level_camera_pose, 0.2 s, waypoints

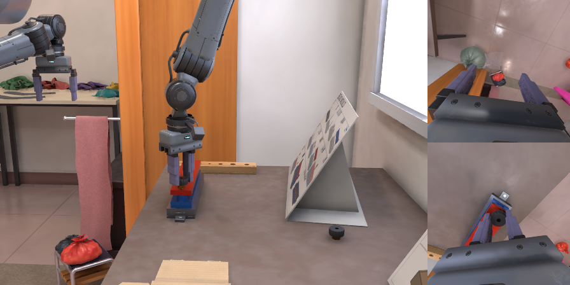R -79 366 1073, 0 100 1, -76 0 -65, 32. L -481 217 1406, 0 100 0, -100 0 -5, 94. Base. Camera 466, 0 25 97, 100 0 0
R480592518500600501424500435032 L380554601500600500400500495094 B500500500

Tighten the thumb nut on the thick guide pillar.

R480592518499600500403499475001
